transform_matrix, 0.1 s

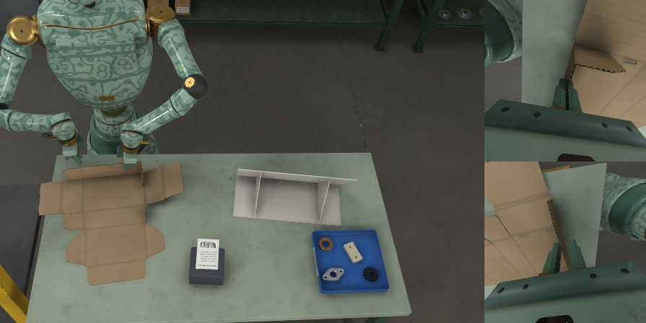R 386 -120 113, 1 10 -100, -100 1 -1, 19. L 403 51 56, 0 -21 -98, 100 0 0, 3. Base. Camera 1564 184 1699, -56 16 -81, 18 98 7
right matrix: -0.011 -1.000 0.012 0.386 -0.995 0.012 0.097 -0.120 -0.098 -0.011 -0.995 0.113; gripper: 0.019
left matrix: 0.005 1.000 0.000 0.403 0.978 -0.005 -0.206 0.051 -0.206 0.001 -0.978 0.056; gripper: 0.003
base: 0.000 0.000 0.000

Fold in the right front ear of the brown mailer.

right matrix: -0.011 -1.000 0.005 0.376 -1.000 0.011 0.011 -0.162 -0.012 -0.005 -1.000 0.094
left matrix: 0.004 1.000 -0.006 0.402 0.978 -0.005 -0.210 0.051 -0.210 -0.006 -0.978 0.055; gripper: 0.000
